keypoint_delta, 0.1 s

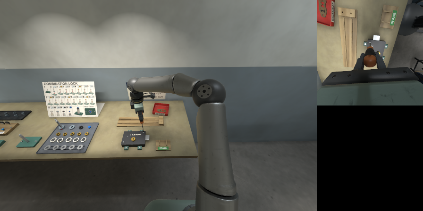R -114 536 524, 3 100 1, 22 0 -97, 31. Camera 750, 0 65 76, 100 0 0

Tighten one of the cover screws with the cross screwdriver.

R502500497481500485515500522
